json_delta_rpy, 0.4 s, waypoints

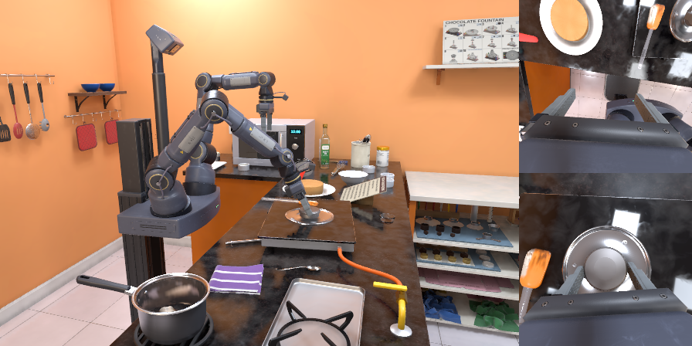R 595 -71 950, 44 10 -89, 21 -98 0, 80. L 362 260 1208, 0 0 -100, 0 -100 0, 110. Base. Camera 746 -1455 1430, -23 94 -24, 97 24 -1

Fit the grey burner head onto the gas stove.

{"right": {"position": {"x": 0.0, "y": 0.0, "z": -2.0}, "rotation": {"roll": 0.0, "pitch": -0.1, "yaw": 0.0}, "grip": 0.89}, "left": {"position": {"x": 0.0, "y": -0.5, "z": 0.4}}}
